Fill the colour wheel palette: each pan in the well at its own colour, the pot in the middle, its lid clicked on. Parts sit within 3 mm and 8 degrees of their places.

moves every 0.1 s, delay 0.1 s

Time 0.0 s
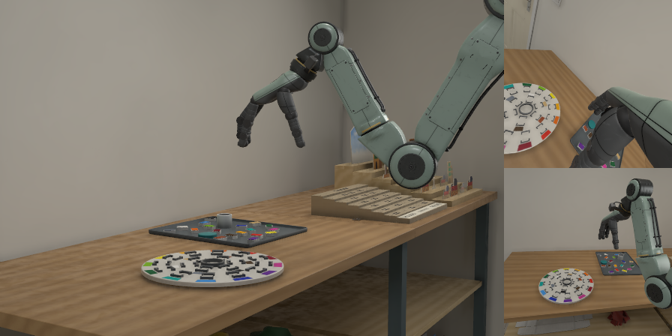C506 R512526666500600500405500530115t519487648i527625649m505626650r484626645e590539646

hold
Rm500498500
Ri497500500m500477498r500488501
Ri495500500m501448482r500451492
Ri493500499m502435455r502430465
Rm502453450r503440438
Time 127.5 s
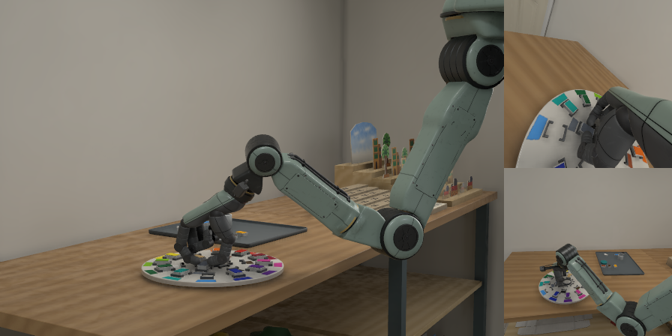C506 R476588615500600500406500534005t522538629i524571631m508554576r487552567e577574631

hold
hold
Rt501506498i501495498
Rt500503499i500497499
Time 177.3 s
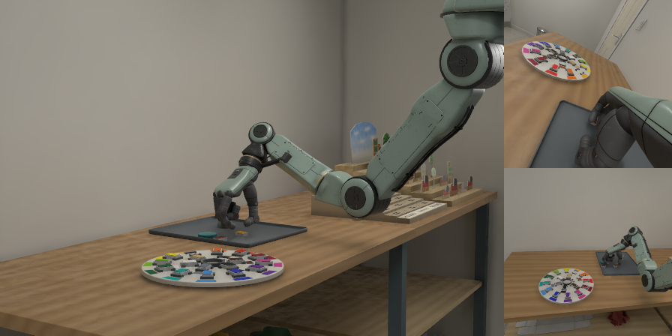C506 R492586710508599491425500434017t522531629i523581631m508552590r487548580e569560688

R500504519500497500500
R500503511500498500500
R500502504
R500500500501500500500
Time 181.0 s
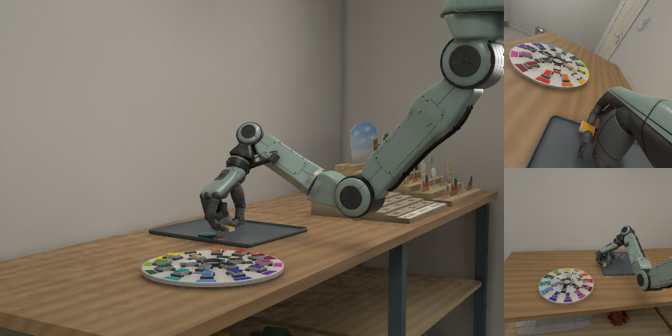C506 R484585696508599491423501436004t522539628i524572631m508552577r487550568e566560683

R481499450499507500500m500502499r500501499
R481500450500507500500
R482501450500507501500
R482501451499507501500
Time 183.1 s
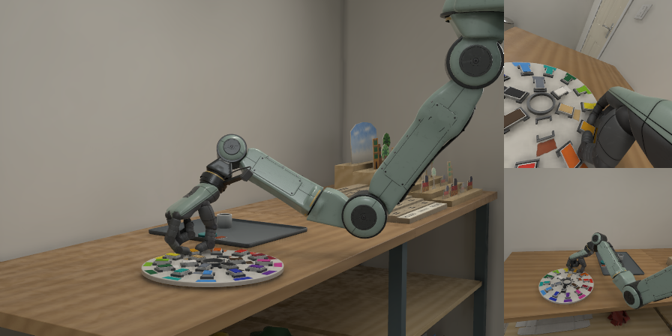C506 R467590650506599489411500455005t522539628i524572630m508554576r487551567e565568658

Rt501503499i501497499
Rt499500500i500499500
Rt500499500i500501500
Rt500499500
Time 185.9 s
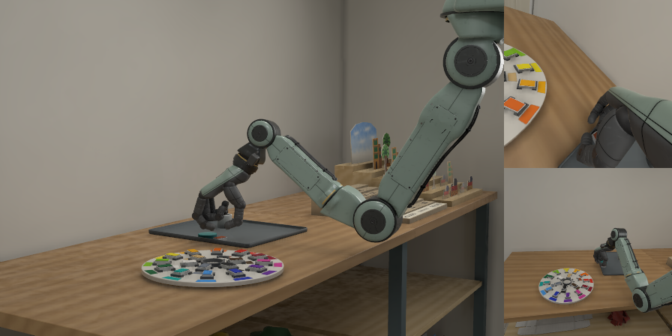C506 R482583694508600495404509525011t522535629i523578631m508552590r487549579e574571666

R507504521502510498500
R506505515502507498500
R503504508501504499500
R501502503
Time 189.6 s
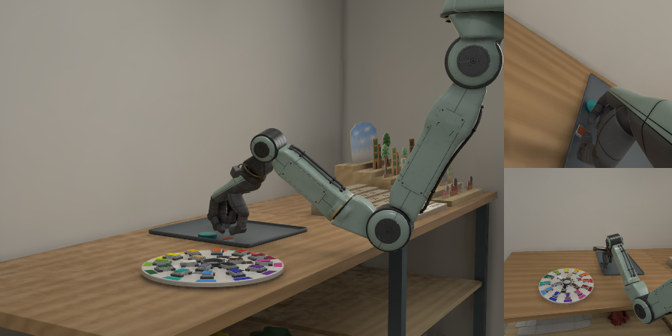C506 R485587698500600500430500572008t522536629i524576631m508552590r487549580e579576658

hold
R501504500
R501509500
R500510500
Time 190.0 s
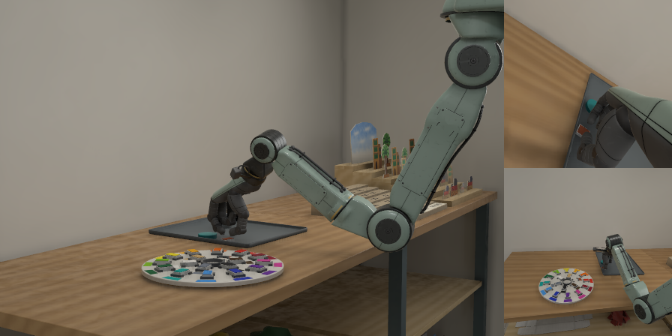C506 R486589698500600500430500571008t522536629i524576631m508552590r487549580e580576658

R499508500
R500506500
R500504500
R500502500
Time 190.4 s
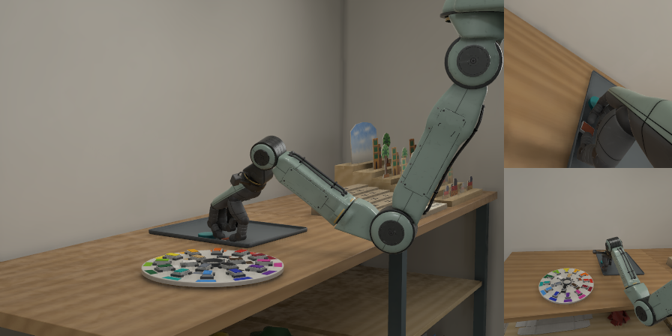C506 R485592698500600500430500571008t522536629i524576631m508552590r487549580e582577658

hold
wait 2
Rt500503500i500496500
Rt500505500i500495500
Ri501495500
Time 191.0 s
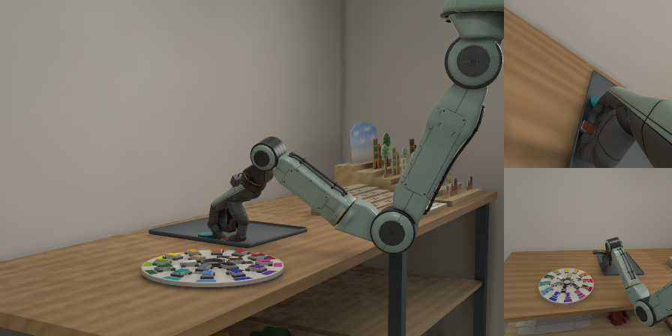C506 R485592698500600500430500571006t522538629i524574631m508552590r487549580e582577658

Rt500499499i500499499
Rt501501498i501497498m500500498r500500498
Rt501504497i501495497m500499496r500500496
R500499500
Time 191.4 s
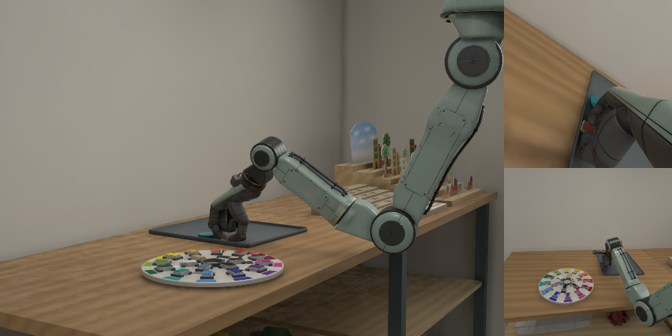C506 R485592698500600500430500571005t522538629i524572630m508552589r487549579e582577658

R500497500t501506498i501494498m500500496r500500496
R500495500m500500496r500500497
R500493500m500500496r500500497
R500490495500499500500t500506498m500500496r500500497
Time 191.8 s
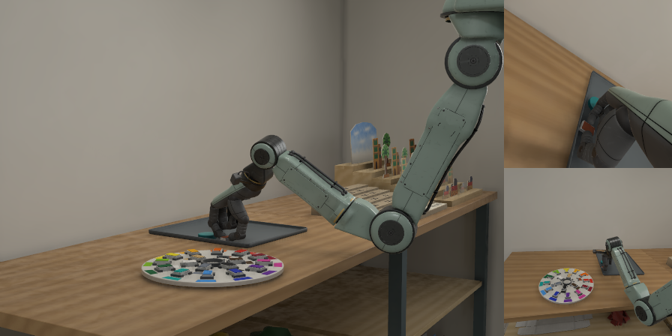C506 R485591698500600500430500571004t523539628i524572631m508552583r487549574e581576658

R500488487500497500500m500500496r500501497
R499489476500494500500
R498492465500492500500m500500497r500501497
R498494456500490500500
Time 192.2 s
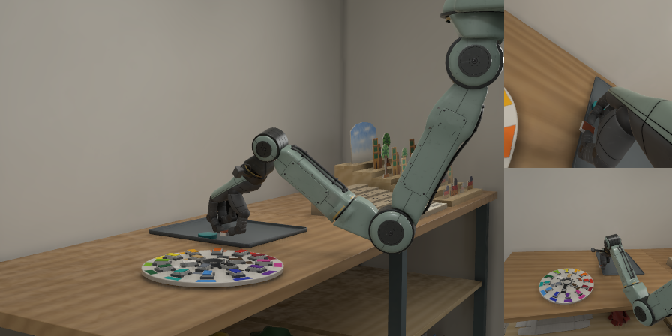C506 R485586688500600501424499566004t522539628i524572631m508552579r487550570e581576655

R498496451499488499500m500501498r500501497
R499498448499488499500
R498499447499488500500
R498500448499488500500m500502499r500501500
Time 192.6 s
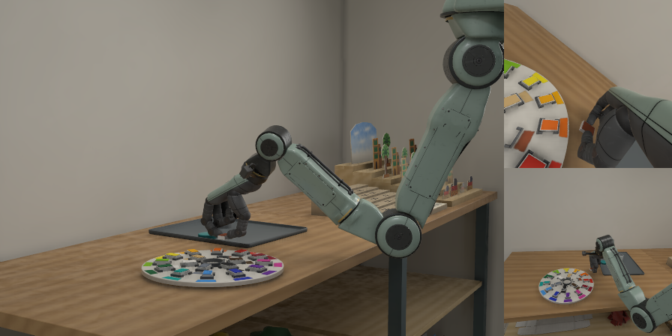C506 R485585668500600501415500553004t522539628i524572631m508553577r487551568e582577650

R498501449499488500500
R499502454500489500500
R499503461500490500500
R499504470499493500500
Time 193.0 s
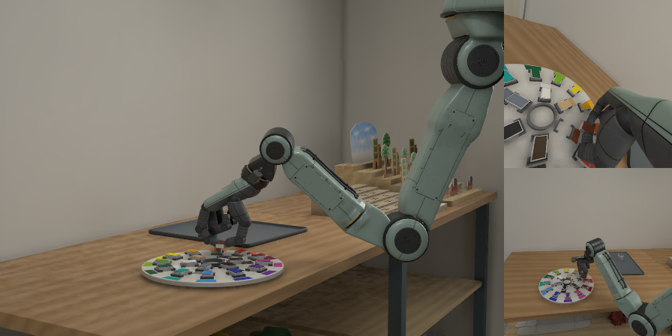C506 R484585647500600501407499537005t522539628i524572631m508554576r487552568e584578644

R499505480499495500500
R499504489499497500500
R500501495
R500500499
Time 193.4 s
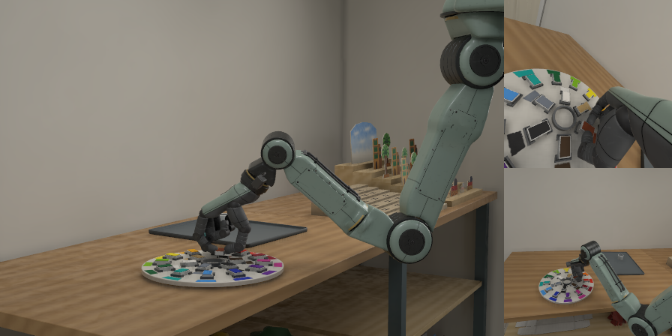C506 R484587639500600500405500531005t522539628i524572631m508554576r487552568e584578641

hold
hold
R500502500
R500503500500501500500
R500504500
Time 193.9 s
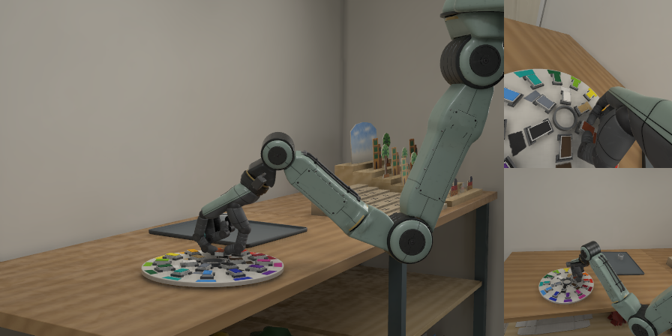C506 R484588639500600500405500531005t522539628i524572631m508554576r487552568e585578642

R500504500
R500504500
R500503500
R500502500
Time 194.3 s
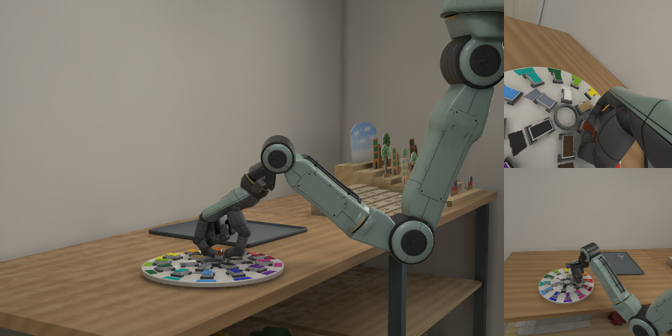C506 R484589639500600500405500532005t522539628i524572631m508554576r487552568e585579641

hold
hold
hold
Rt501503499i501497498
Rt499500500i500499500
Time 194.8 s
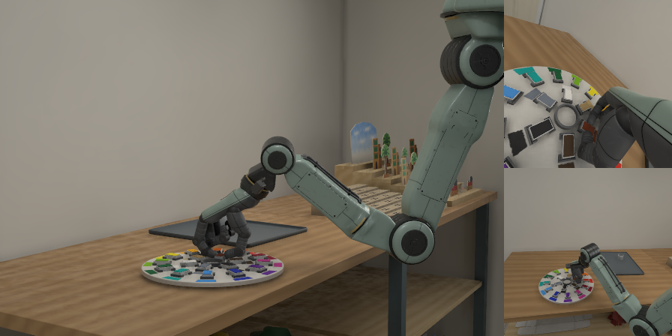C506 R484590639500600500405500532005t522539628i524572631m508554576r487552568e586579642

Rt500499500i500501500
hold
Rt500499500i500501500
Rt500499500i500501500
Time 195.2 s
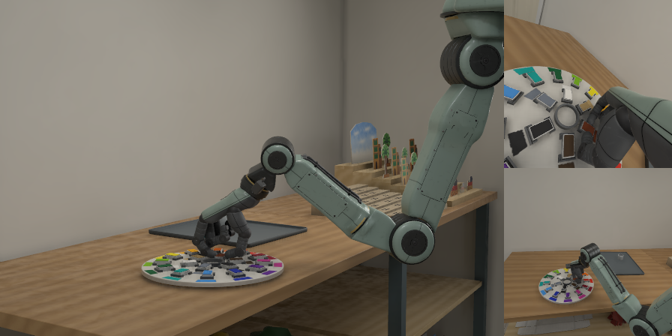C506 R484590639500600500405500532007t522537629i524573631m508554576r487552568e586579642

Rt500495500i499506500m500500501r500500501
Rt500492500i498510499m500499506r500498505
Rt500491499i498511499m500500507r500499506
Rt500490501i499510499m500500507r500499506
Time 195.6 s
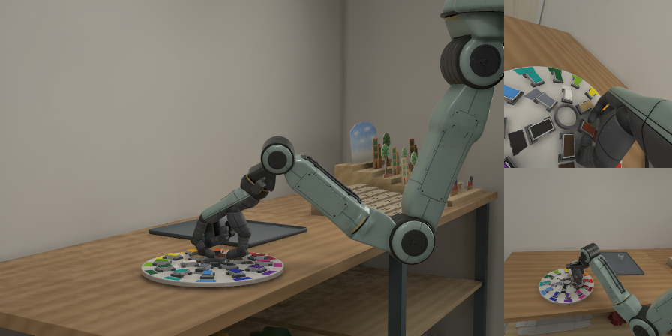C506 R484590639500600500405500532019t522530628i523583631m508554581r487550572e586579642

Rt500493501m500500507r500499506
Rt500497500m500499506r500498505
Rr500499504
Rm500499502
